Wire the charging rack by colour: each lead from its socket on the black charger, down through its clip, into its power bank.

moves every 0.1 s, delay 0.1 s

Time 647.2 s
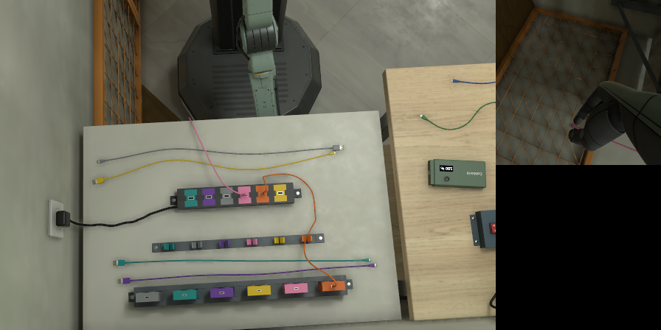C578 R460931359429538559436499423000t520542649i521571650m508552589r487548580e508844410

Rt499501500i500499500m500501500r500501500
Rt500502499i500497499r500500499
Rt501507498i501493498m500500498r500500498
Rt502514495i503486495m500500496r500500496
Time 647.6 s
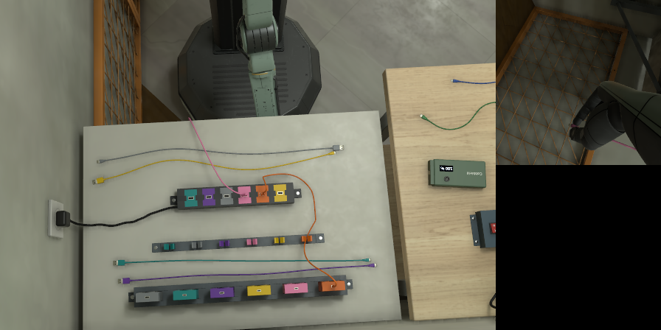C578 R460931359429538559436499423000t520545647i522567649m508553588r487549578e508844410

hold
Ri502489496m500500496r500500497
Rm500500496r500500497
Rr500500497
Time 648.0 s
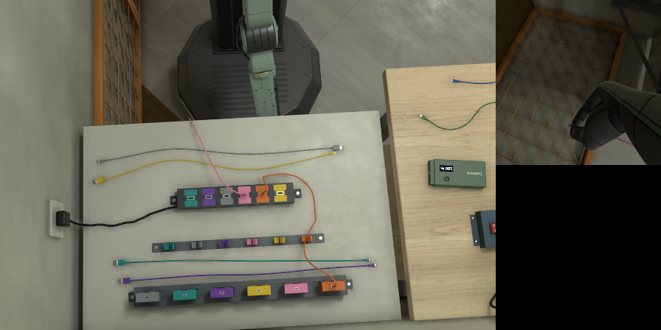C578 R460931359429538559436499423000t520547647i523565649m508553583r487549574e508844410

Rm500500496r500501497
Rm500500496r500501497
Rt501510497r500501497
R500499500i501490496m500501497r500501497
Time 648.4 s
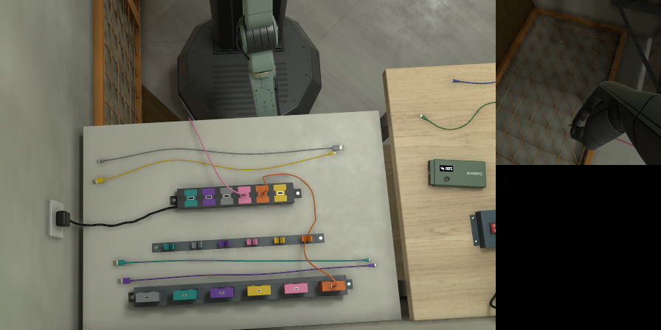C578 R460930359429538559436499423000t520547647i523565649m508553578r487550570e508844410

hold
Rt502510497m500501498r500501498
Rr500501499
hold
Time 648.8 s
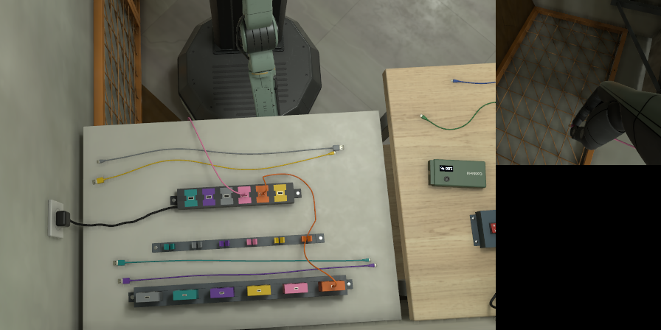C578 R460930359429538559436499423000t520547647i522565649m508554576r486551568e508844411

Ri502491497
hold
hold
hold
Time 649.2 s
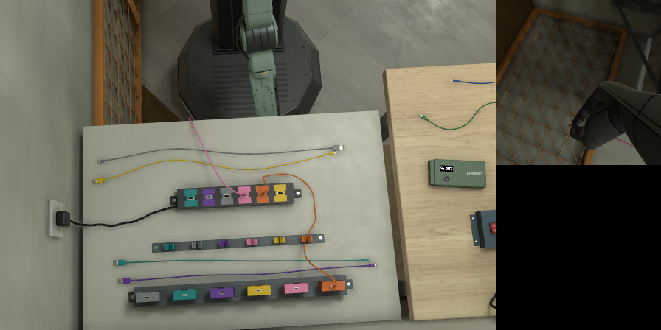C578 R460930359429538559436499423000t520547647i523566649m508554576r486551567e508844411

R509500503501496500500
R520499507501492501500
R529496511502488502500
R535493512502485502500
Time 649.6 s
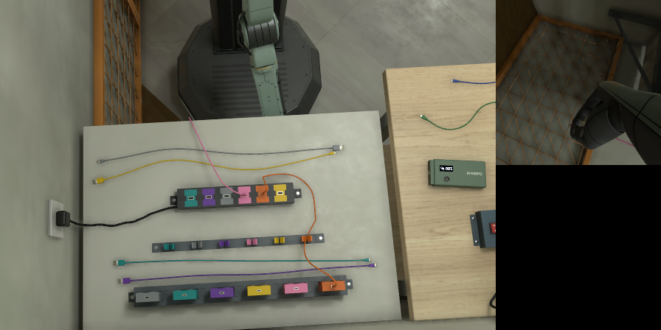C578 R470929362420536548448500414000t520547647i523566649m508554576r486551567e508846418

R537490513502484502500
R538481511501484502500
R538472507500485501500
R540465504499488499500
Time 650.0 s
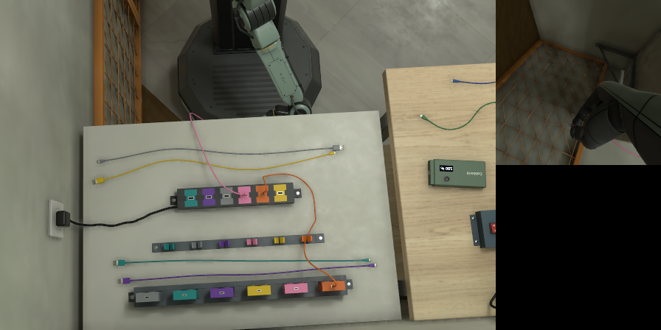C578 R484921365411534530468499405000t520547647i523566649m508554576r486551567e503847433

R542461502499491497500
R546465504502491497500
R549474509504489497500
R549480512503487498500
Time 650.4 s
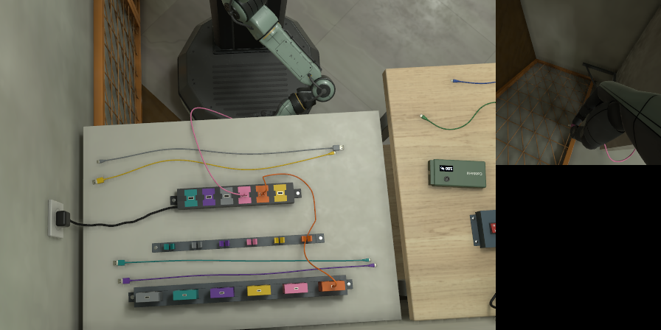C578 R504907366409538515485501401000t520547647i523566649m508554576r486551567e497846437

R546482513502485499500
R544482514501484500500
R545474513499482499500
R546464512497481496500
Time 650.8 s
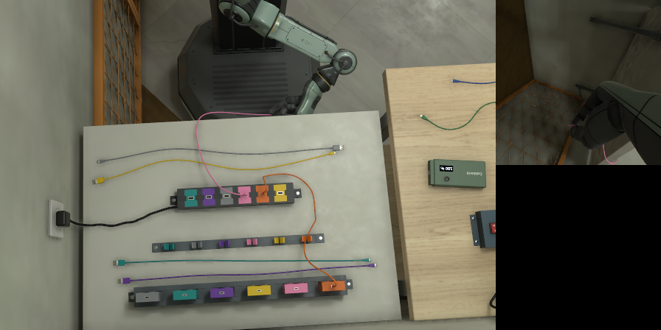C578 R527895371409540486515500401000t520547647i523566649m508554576r486551567e495846435

R540455510496484494500
R533449507495487492500
R524443502495491489500
R514439497496496487500
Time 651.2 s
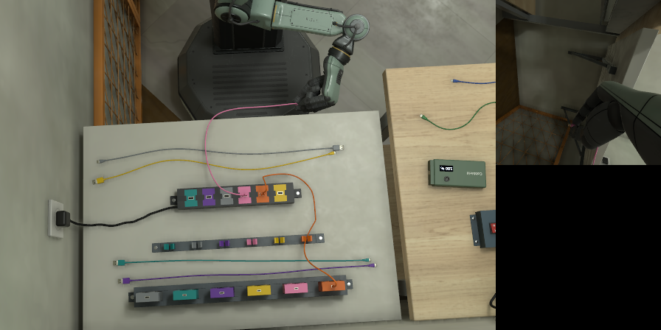C578 R540875373419549468531491405000t520547647i523566649m508554576r486551567e490846434

R501439490497502485500t503509497i501490496
R490442482497507483500
R481453477498511483500
R475465475499514483500
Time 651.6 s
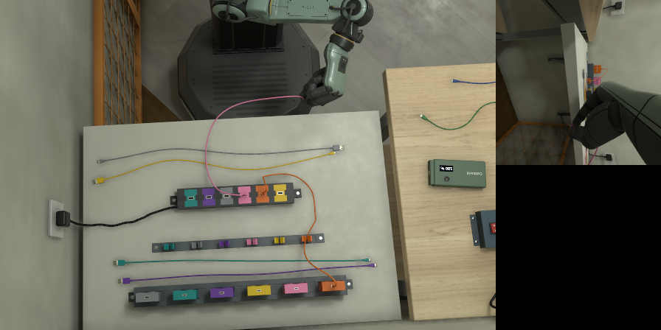C578 R538852367432568473520481404000t521547647i522566649m508554576r486551567e491846436

R473473474499515484500
R473482475498515484500
R474489475498515485500
R474492475498515485500
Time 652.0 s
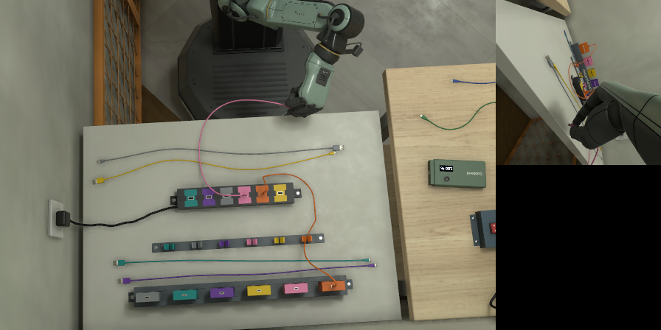C578 R526845356446583487492479402000t521547647i522566649m508554576r486551567e497846437

R474495475497515484500
R475499475496516483500
R475501474495517482500
R476500472492519480500
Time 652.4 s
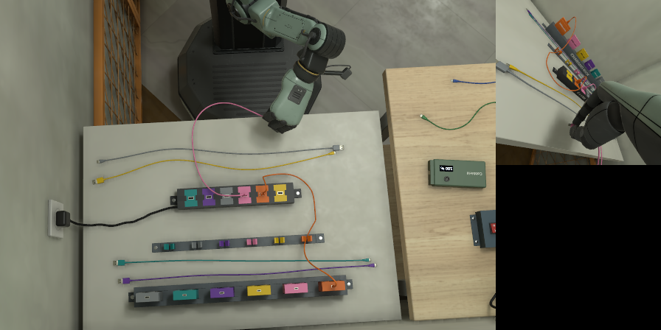C578 R516844346468594494464481409000t521547647i522566649m508554576r486551567e502847434

R478499471489522478500
R485493472486522478500
R492485474483522479500
R497476476480522482500
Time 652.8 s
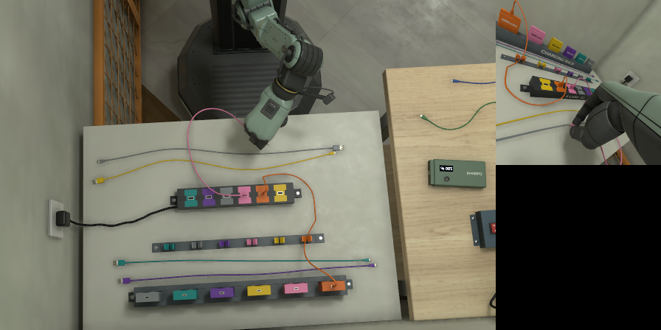C578 R511841333497598480430483430000t521547647i522566649m508554576r486551567e505847429

R500470476479522486500
R500467471479524488500
R497469464481525490500
R492477456483525492500
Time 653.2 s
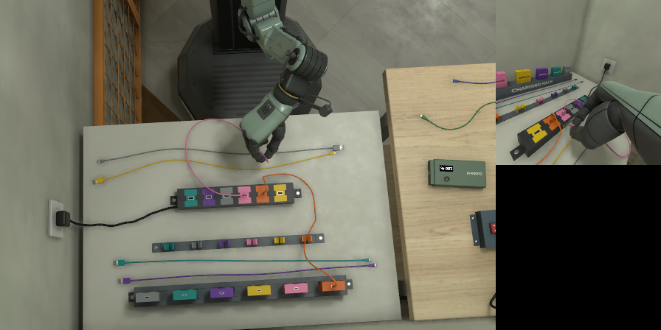C578 R510827319502587451408483466000t521547647i522566649m508554576r486551567e510845416

R488486450485525493500
R486499447488522494500
R486511445491518495500
R491524448492513495500
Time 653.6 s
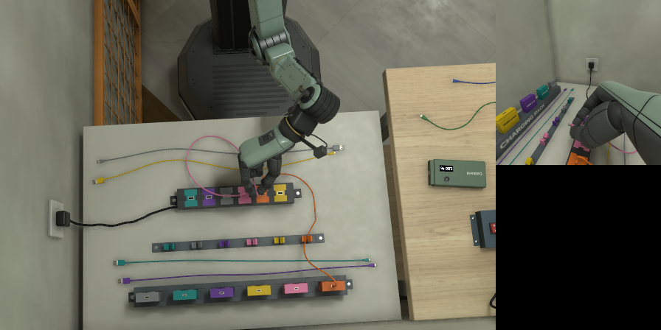C578 R504825295491577437401489501000t521547647i522566649m508554576r486551567e516840398

R497533453493509496500
R501535458495505498500
R503531463497501499500
R503524469
